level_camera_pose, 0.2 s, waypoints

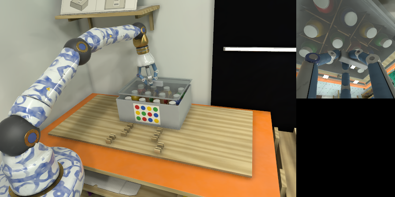R -29 429 1022, 13 99 -5, 91 -14 -39, 18, tips 0 -22 145, 14 8 146, -12 7 146. Base. Camera 617, -4 45 89, 100 9 0
R493607506513599495591486461018t500500500i500500500m500500500 B500500500

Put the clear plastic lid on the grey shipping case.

R491611506513599495591486462004t500517492i472486481m527489481
